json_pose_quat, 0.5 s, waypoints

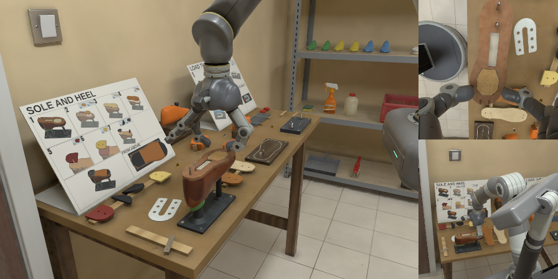R 533 -1 159, 0 -2 -100, 98 -19 0, 42, tips 0 -34 158, 30 124 157, 0 31 160, -30 124 158. Base. Camera 327 727 471, 28 -89 -36, -96 -29 -2
{"arm": {"position": [0.533, -0.001, 0.159], "rotation": [0.008, 0.772, 0.635, -0.008], "gripper": 0.042, "thumb": [0.000, -0.034, 0.158], "index": [0.030, 0.124, 0.157], "middle": [0.000, 0.031, 0.160], "ring": [-0.030, 0.124, 0.158]}, "base": [0.000, 0.000, 0.000]}

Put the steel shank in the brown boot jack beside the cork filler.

{"arm": {"position": [0.548, 0.050, 0.171], "gripper": 0.025, "thumb": [0.000, -0.026, 0.157], "index": [0.030, 0.123, 0.159], "middle": [0.000, 0.020, 0.158], "ring": [-0.030, 0.120, 0.160]}}
